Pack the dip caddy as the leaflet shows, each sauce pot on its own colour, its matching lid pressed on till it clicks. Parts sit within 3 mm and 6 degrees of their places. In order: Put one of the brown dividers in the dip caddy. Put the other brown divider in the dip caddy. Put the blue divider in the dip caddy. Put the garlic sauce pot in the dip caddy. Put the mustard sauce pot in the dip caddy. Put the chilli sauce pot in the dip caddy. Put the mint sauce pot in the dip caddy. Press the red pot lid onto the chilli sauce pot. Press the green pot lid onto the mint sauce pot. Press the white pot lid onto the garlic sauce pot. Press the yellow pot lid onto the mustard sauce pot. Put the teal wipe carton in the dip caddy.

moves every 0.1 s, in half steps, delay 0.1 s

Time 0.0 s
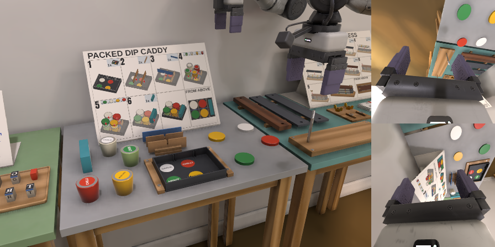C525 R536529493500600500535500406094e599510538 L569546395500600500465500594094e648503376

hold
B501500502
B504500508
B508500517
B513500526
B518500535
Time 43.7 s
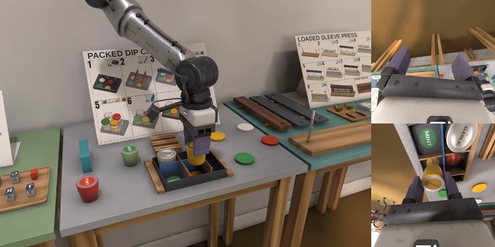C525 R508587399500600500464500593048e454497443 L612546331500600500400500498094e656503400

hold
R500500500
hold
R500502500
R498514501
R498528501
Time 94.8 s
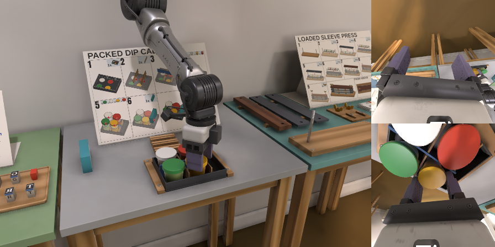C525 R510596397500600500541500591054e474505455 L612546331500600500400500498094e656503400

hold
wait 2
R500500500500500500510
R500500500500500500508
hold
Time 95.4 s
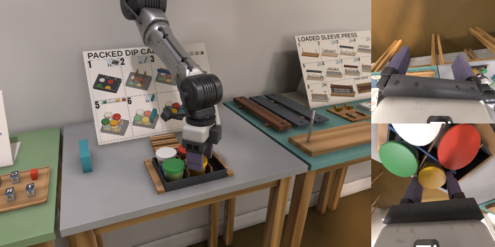C525 R510596397500600500541500591054e473505455 L612546331500600500400500498094e656503400

hold
R500494500
R500482500
R491464504500504500500
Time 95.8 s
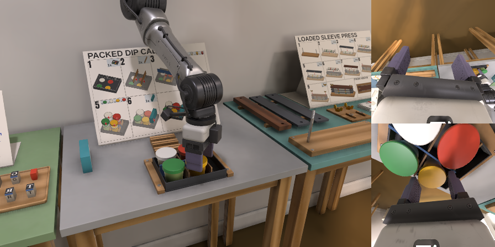C525 R510595397500600500541500591062e473505455 L612546331500600500400500498094e656503400

R476446506500508500500
R446448512500514500484
R413468520500524500500
R387490527500532500500e450458539
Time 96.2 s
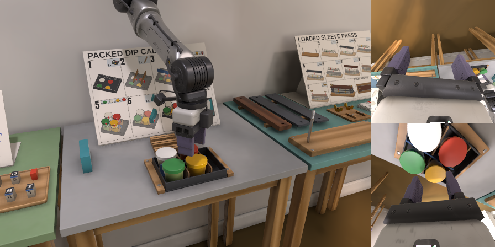C525 R503585399500600500548500588049e467500460 L612546331500600500400500498094e656503400

R379498529500534500500e452456536
R378500529500536500500e454454529
R378500529500536500500e456454524
R376502530500536500500e459458520
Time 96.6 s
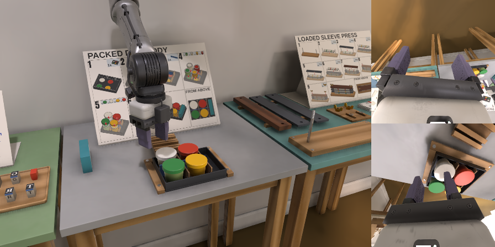C525 R478584405500600500568500573046e457491467 L612546331500600500400500498094e656503400

R378502529500534500500e463460514
R377500527500534500500e465462509
R378500529500536500500
R386500528500534500500
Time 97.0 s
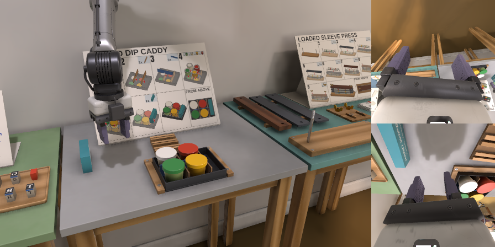C525 R452585411501600500584500554046e449483470 L612546331500600500400500498094e656503400

R401500523500528500500
R427502517500520500500
R455504511501514502500
R476508506
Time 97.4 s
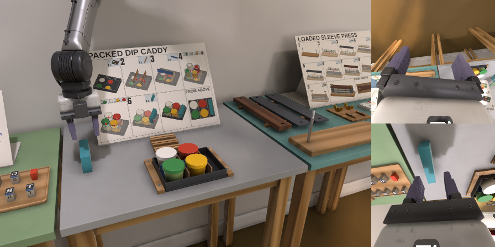C525 R434585415501600500593499537046e443478469 L612546331500600500400500498094e656503400

R492510501
R498510501500500500500
R502508499
hold
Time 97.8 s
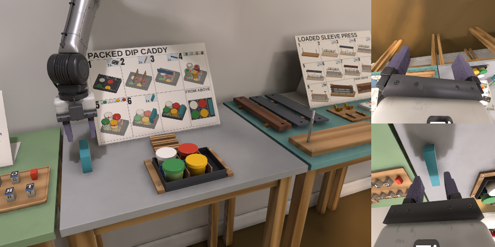C525 R432587416500600500594500535046e444479468 L612546331500600500400500498094e656503400

R500502500
hold
hold
hold
R500512500
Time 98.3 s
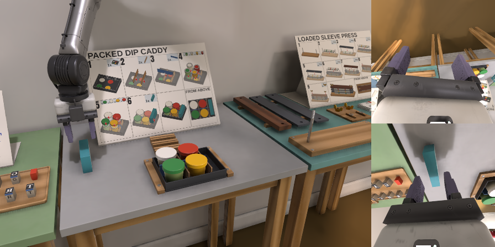C525 R432587416500600500593500535046e444479468 L612546331500600500400500498094e656503400

R500524500
R502536499
R502542499
R500538500
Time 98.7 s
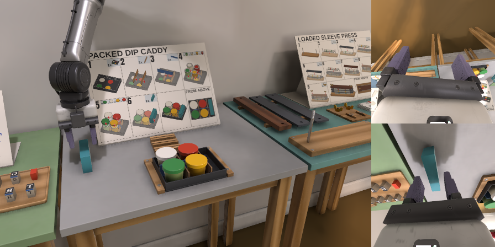C525 R432593416500600500594500535046e445482466 L612546331500600500400500498094e656503400

R500530500500500500460
R500516500498500501460
R500506500500500500460
hold
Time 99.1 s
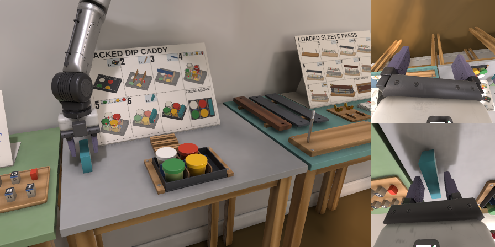C525 R432598416500600499593500535045e448486462 L612546331500600500400500498094e656503400

R499498498500500500460
hold
hold
hold
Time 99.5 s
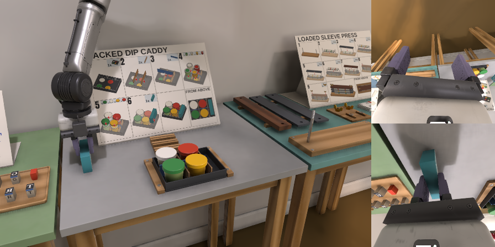C525 R432598416500600500593500536023e448486462 L612546331500600500400500498094e656503400

R500498500
R500486500
R503468501
R515442500
R539426498e488458549
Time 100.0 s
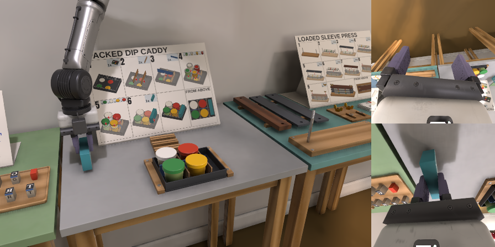C525 R432595416500600500593500535023e447484464 L612546331500600500400500498094e656503400

R576438495e511478550
R611462493
R633484490
R638496490
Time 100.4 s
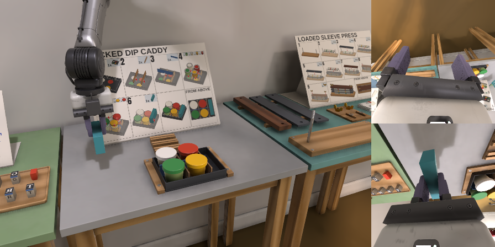C525 R446583415500600500593500536023e448480474 L612546331500600500400500498094e656503400

R638502490
R636502491
R636500491
R635500489e589544509
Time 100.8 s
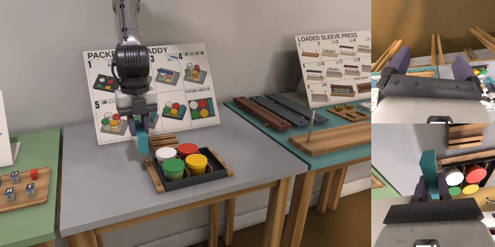C525 R474582413500600500593500536023e462488478 L612546331500600500400500498094e656503400

R636500491
R634500492
R620500491
R603504492
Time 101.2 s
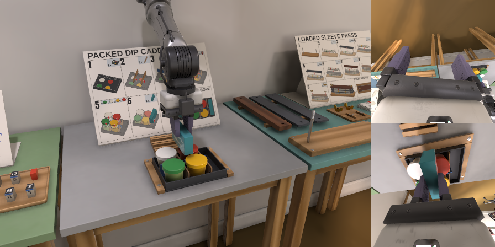C525 R502582411500600500593500536023e480496479 L612546331500600500400500498094e656503400

R567514495
R534522498
R508520499
R503514501
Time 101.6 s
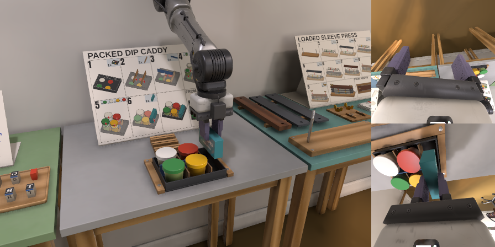C525 R518585410500600500593500535023e491500478 L612546331500600500400500498094e656503400

R501508502
R500506500
hold
hold
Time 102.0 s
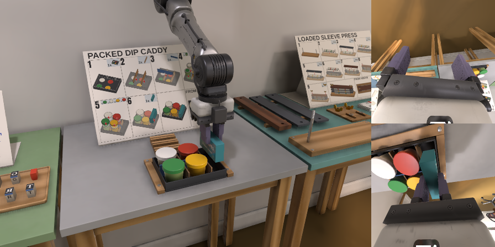C525 R518587410500600500593500536023e492501477 L612546331500600500400500498094e656503400

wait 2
R498502501
R496504502
R498508501
R500510500
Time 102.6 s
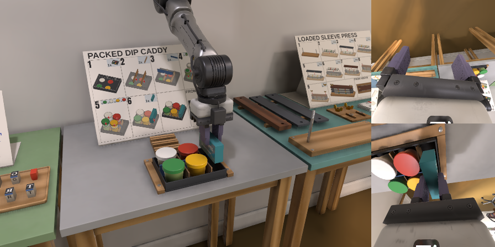C525 R517588410500600500593500536023e492501477 L612546331500600500400500498094e656503400

R502510499
R500510500
R500512500
R500512500
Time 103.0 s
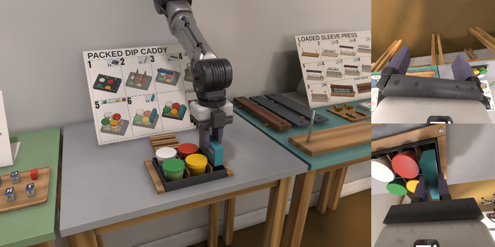C525 R518590410500600500593500536023e492501476 L612546331500600500400500498094e656503400

R500512500
R500510500
R500510500
R501512502
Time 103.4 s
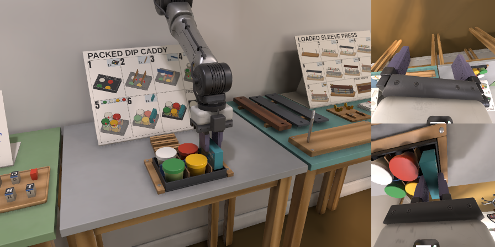C525 R518592410500600500593500536023e492502475 L612546331500600500400500498094e656503400

R500512500
R500512500
R499512498
R500510500
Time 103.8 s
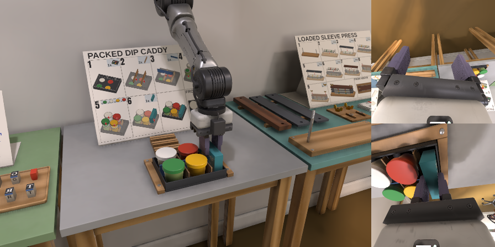C525 R518595410500600500593500536023e493503474 L612546331500600500400500498094e656503400

R500510500
R498512501
R500510500
R500500500
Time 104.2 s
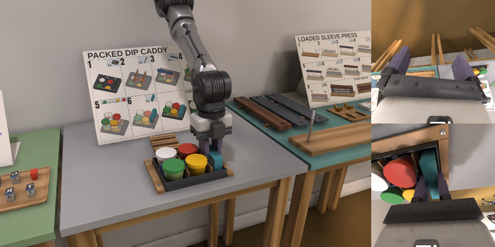C525 R517597410500600500593500536023e493503472 L612546331500600500400500498094e656503400

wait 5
R500500500500500500510
R500500500500500500508
hold
hold
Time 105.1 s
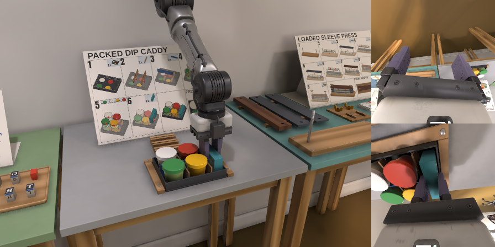C525 R518597410500600500593500536024e493503472 L612546331500600500400500498094e656503400

hold
R500494500
R500482500
R500462500
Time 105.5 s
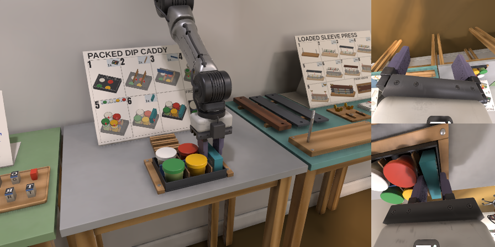C525 R518597410500600500593500536031e493503473 L612546331500600500400500498094e656503400

R500440500501500502540
R502420490
R508404479
R511402471
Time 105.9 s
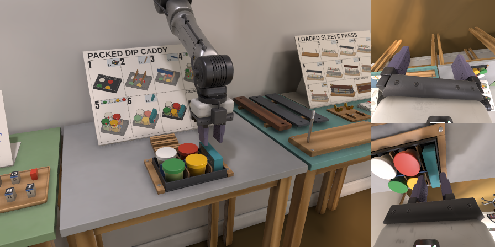C525 R518585410500600500593500535035e492501477 L612546331500600500400500498094e656503400

R512414473
R510436478
R508458483
R504478489
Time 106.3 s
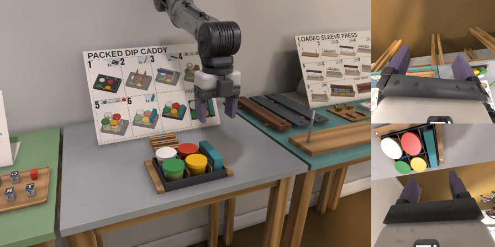C525 R520567405500600500593500535071e491500478 L612546331500600500400500498094e656503400

hold
hold
R500500500
hold
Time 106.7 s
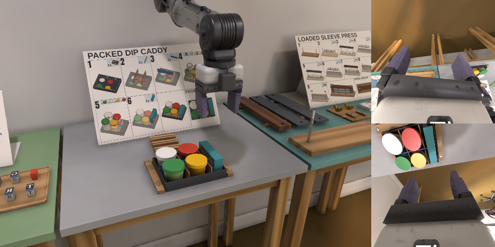C525 R520565403499600500593500535071e492500478 L612546331500600500400500498094e656503400

hold
hold
hold
hold
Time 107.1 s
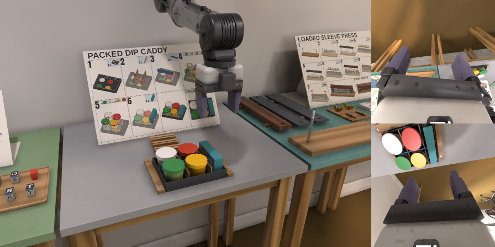C525 R520564403499600500593500535071e492500478 L612546331500600500400500498094e656503400

hold
hold
hold
hold
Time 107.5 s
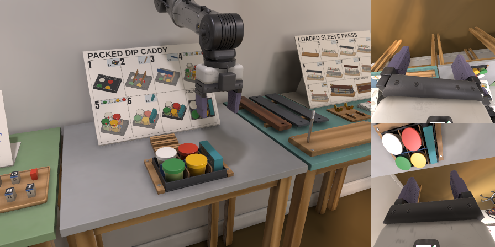C525 R520565403500600500593500535071e492500478 L612546331500600500400500498094e656503400

done
